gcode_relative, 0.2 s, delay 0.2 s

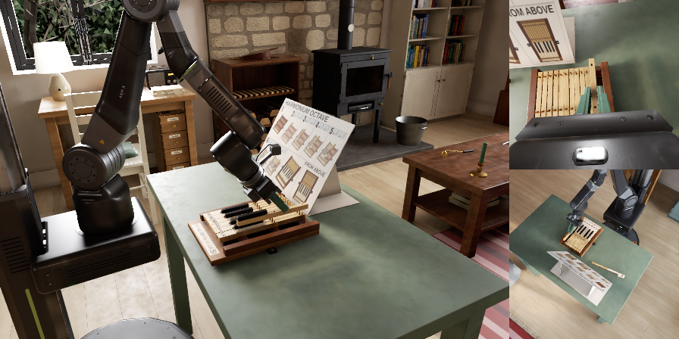R 482 -237 93, 62 -5 -79, -7 -100 1, 11. Base. Camera 14 -1006 581, 42 82 -39, 89 -46 -3

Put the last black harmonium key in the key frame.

G91 G1 X0.0 Y0.0 Z0.0 A0.0 B0.0 C0.0 S0.0
